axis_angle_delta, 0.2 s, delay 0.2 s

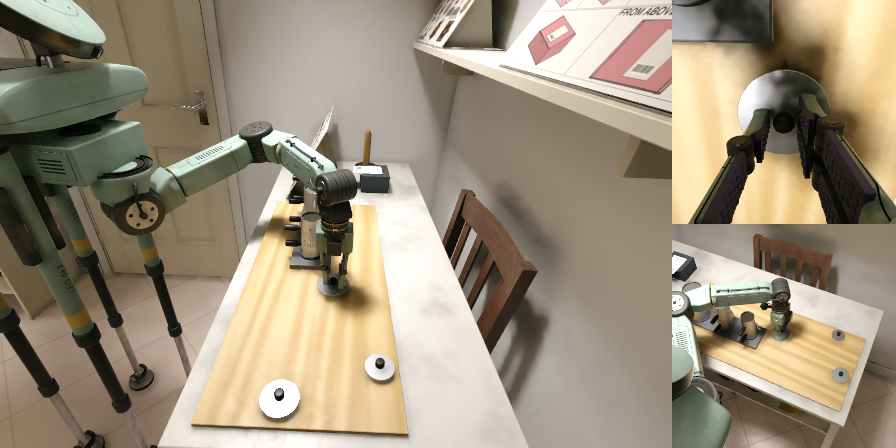R 707 24 40, 0 0 -100, 99 15 0, 24. Base. Camera 809 -613 584, -13 85 -52, 99 17 3

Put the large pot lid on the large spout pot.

position: 0.0 0.0 0.0; gripper: 0.8
base: 0.0 0.0 0.0
